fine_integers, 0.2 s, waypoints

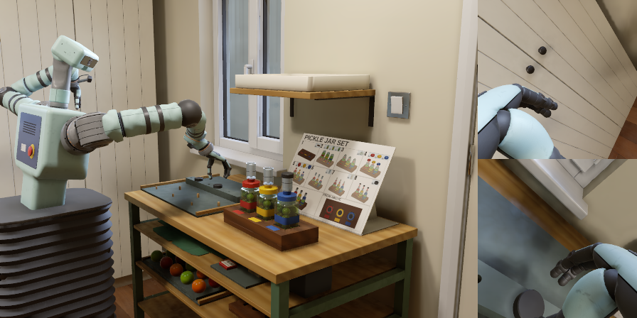R 636 -136 81, 0 -1 -100, 95 -30 0, 50, tips 12 8 104, 20 70 105, 5 70 105. L 305 469 345, 0 -1 -100, -41 -91 1, 81, tips 13 10 103, 18 -89 104, 3 -90 105. Base. Camera -505 -1668 525, 62 76 -19, 77 -63 -1
63571,-13595,8146,25303,18561,-71,4951,1249,830,10436,1986,7037,10521,506,7046,10507,30520,46875,34550,30634,-6615,19,8060,1275,1033,10332,1780,-8902,10426,345,-8952,10525,0,0,0

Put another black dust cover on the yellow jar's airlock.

63561,-13631,7915,25307,18560,-71,4987,1256,802,10437,1985,7054,10522,504,7063,10511,30530,46862,34551,30643,-6615,19,8060,1274,1032,10332,1780,-8902,10426,344,-8952,10525,-1,-4,-5
